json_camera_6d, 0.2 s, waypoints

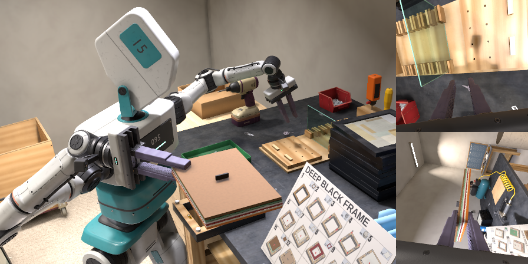R -28 77 915, 86 18 -47, 7 89 46, 21. L 388 -63 1942, 40 76 52, -84 53 -13, 30. Base. Camera 1872, -8 -89 -45
{"right": {"position": [-0.028, 0.077, 0.915], "rotation": [-0.501, 0.427, -0.753, 0.070, 0.887, 0.456], "gripper": 0.021}, "left": {"position": [0.388, -0.063, 1.942], "rotation": [0.377, 0.384, -0.843, -0.837, 0.531, -0.132], "gripper": 0.030}, "base": [0.000, 0.000, 0.000]}

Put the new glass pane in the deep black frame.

{"right": {"position": [-0.028, 0.076, 0.914], "rotation": [-0.500, 0.429, -0.752, 0.088, 0.889, 0.449], "gripper": 0.000}, "left": {"position": [0.401, -0.056, 1.961], "rotation": [0.377, 0.385, -0.842, -0.888, 0.409, -0.211], "gripper": 0.030}, "base": [0.000, 0.000, 0.000]}
